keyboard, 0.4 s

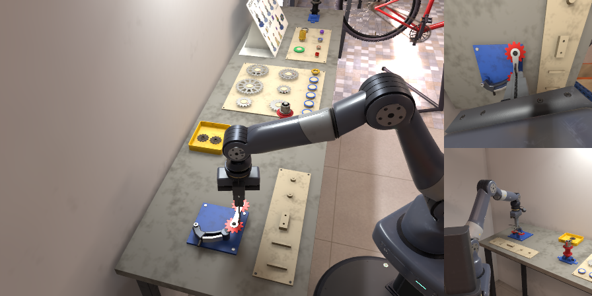R 12 809 659, 0 100 1, 100 0 -2, 3. Base. Camera 929, -3 67 74, 100 4 0

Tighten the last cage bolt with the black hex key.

> f1 s14 q41 l1 x2
